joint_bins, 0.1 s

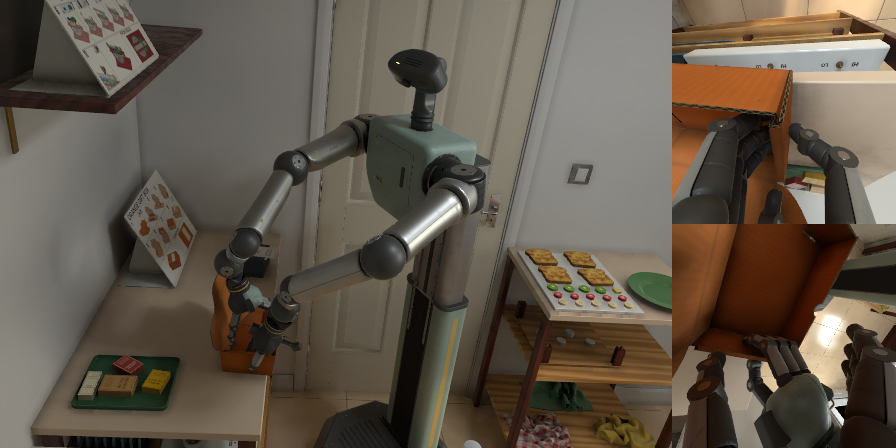R joints 87 -17 -137 38 -63 51 -29, 549 42 976, -34 5 -94, -94 -2 33, 126, tips 0 -79 143, 23 77 145, 0 77 145, -23 77 145. L joints 81 27 -123 88 -30 -10 24, 573 77 892, 25 -31 -92, 57 81 -12, 8, tips 0 14 144, 23 -12 145, 0 -11 146, -23 -10 147. Torso joints 903. Base. Camera 1046 1286 1972, -45 -78 -44, -88 46 8

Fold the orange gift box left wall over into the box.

128 128 128 128 128 128 128 255 128 128 128 128 128 128 128 128 128 128 128 128 128 128 128 128 128 128 128 22 128 128 128 128 128 128 128 127 128 128 128 128 128 128 128 128
